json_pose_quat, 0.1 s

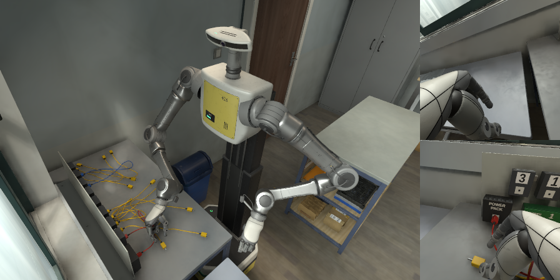R 524 75 53, 4 50 -87, 100 -9 0, 17, tips 15 27 134, 17 75 135, 7 46 80, -11 44 71. L 301 370 117, 9 -15 -98, -86 -50 0, 18, tips 15 -27 135, 16 -75 136, 7 -47 80, -11 -43 72. Base. Camera 845 702 1146, -55 -57 -61, -74 67 4
{"right": {"position": [0.524, 0.075, 0.053], "rotation": [0.175, -0.712, -0.653, -0.190], "gripper": 0.017, "thumb": [0.015, 0.027, 0.134], "index": [0.017, 0.075, 0.135], "middle": [0.007, 0.046, 0.080], "ring": [-0.011, 0.044, 0.071]}, "left": {"position": [0.301, 0.370, 0.117], "rotation": [0.045, 0.864, -0.496, 0.076], "gripper": 0.018, "thumb": [0.015, -0.027, 0.135], "index": [0.016, -0.075, 0.136], "middle": [0.007, -0.047, 0.080], "ring": [-0.011, -0.043, 0.072]}, "base": [0.000, 0.000, 0.000]}

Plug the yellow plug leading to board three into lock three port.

{"right": {"position": [0.525, 0.086, 0.037], "rotation": [0.175, -0.713, -0.652, -0.190], "gripper": 0.016, "thumb": [0.015, 0.028, 0.134], "index": [0.017, 0.074, 0.135], "middle": [0.006, 0.047, 0.080]}, "left": {"index": [0.016, -0.074, 0.136], "middle": [0.006, -0.047, 0.081]}}
